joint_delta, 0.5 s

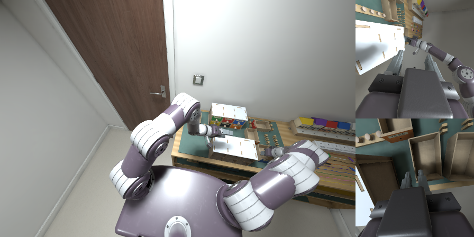R joints 49 70 25 54 37 24 -82, 445 -551 108, 32 0 -95, 0 -100 0, 21. L joints -31 46 28 93 -51 -64 85, 421 -212 320, 20 -93 -31, -19 -34 92, 60. Torso joints 932. Base. Camera 15 11 968, 58 12 -81, 20 -98 0

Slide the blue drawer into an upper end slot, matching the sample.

R504503518479549500452500 L500501500499500500500500 B500500500
